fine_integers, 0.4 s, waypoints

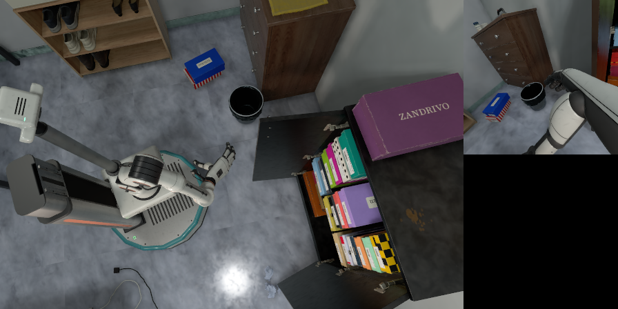R 443 9 546, -2 80 -60, 100 2 0, 136, tips 21 -34 164, 30 166 165, 5 167 166, -18 168 161, -40 165 133. Base. Camera 409 -465 1987, 8 28 -96, 90 -44 -5
44298,887,54642,-16423,-16792,-8267,13630,2092,-3367,16416,3013,16625,16518,541,16730,16618,-1773,16781,16091,-3958,16460,13264,0,0,0

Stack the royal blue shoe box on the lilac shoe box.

44341,933,54604,-16425,-16808,-8238,13630,2094,-3384,16408,3011,16626,16515,545,16738,16529,-1771,16825,16072,-3951,16463,13268,6171,9200,2085
